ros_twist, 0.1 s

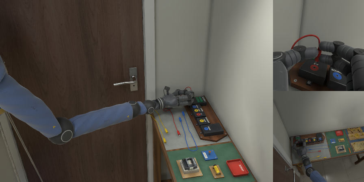R 1076 39 84, 100 5 3, 5 -99 16, 0, tips 0 -12 159, 15 10 160, -15 11 160. Base. Camera 309 -1303 1092, 27 80 -54, 94 -34 -4

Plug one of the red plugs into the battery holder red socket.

twist: {linear: {x: -0.005, y: -0.003, z: -0.025}, angular: {x: 0.08, y: 0.07, z: 0.00}}
gripper: {position: 0.000}
thumb: {thumb_x: 0.000, thumb_y: 0.000, thumb_z: 0.000}
index: {index_x: 0.000, index_y: 0.000, index_z: 0.000}
middle: {middle_x: 0.000, middle_y: 0.000, middle_z: 0.000}
cmd_vel: {linear: {x: 0.000, y: 0.000}, angular: {z: 0.00}}
